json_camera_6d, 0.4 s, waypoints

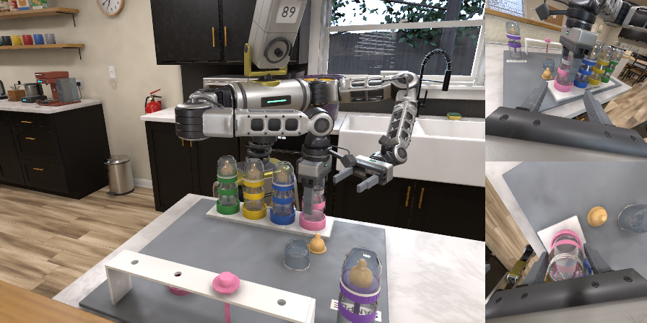R 181 106 804, 3 94 33, -53 29 -80, 66. L 291 59 868, -81 37 -46, -57 -26 78, 68. Base. Camera 450, -2 -94 -33
{"right": {"position": [0.181, 0.106, 0.804], "rotation": [0.850, 0.150, -0.505, -0.526, 0.291, -0.799], "gripper": 0.066}, "left": {"position": [0.291, 0.059, 0.868], "rotation": [-0.163, -0.893, -0.419, -0.568, -0.262, 0.780], "gripper": 0.068}, "base": [0.000, 0.000, 0.000]}

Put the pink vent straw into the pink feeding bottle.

{"right": {"position": [0.172, 0.040, 0.770], "rotation": [0.845, 0.141, -0.515, -0.533, 0.287, -0.796], "gripper": 0.041}, "left": {"position": [0.291, 0.058, 0.868], "rotation": [-0.163, -0.893, -0.419, -0.568, -0.262, 0.780], "gripper": 0.068}, "base": [0.000, 0.000, 0.000]}
